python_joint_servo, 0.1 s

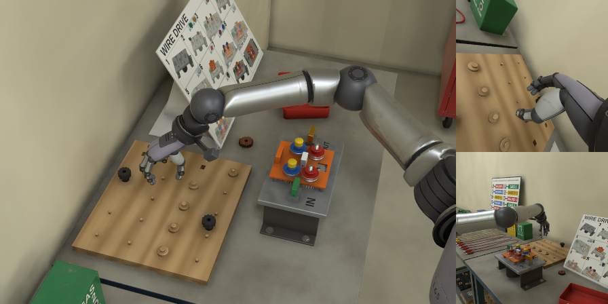R joints 117 71 60 80 -86 -51 9, 567 -400 115, -1 0 -100, 100 -1 -1, 41, tips 13 12 104, 20 66 105, 5 66 106, -8 34 56. Torso joints 694. Base. Camera 553 514 1075, -9 -71 -70, -99 12 1
arm.servo_j([2.036, 1.242, 1.045, 1.400, -1.509, -0.884, 0.158])
arm.gripper.move(0.041)
arm.move_thumb(0.013, 0.012, 0.104)
arm.move_index(0.020, 0.066, 0.105)
arm.move_middle(0.005, 0.066, 0.106)
arm.move_ring(-0.008, 0.034, 0.056)
torso.move(0.694)
base.move(0.000, 0.000, 0.000)

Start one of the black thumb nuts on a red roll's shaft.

arm.servo_j([1.931, 1.021, 1.023, 1.166, -1.464, -0.797, 0.255])
arm.move_thumb(0.013, 0.013, 0.104)
arm.move_index(0.020, 0.065, 0.105)
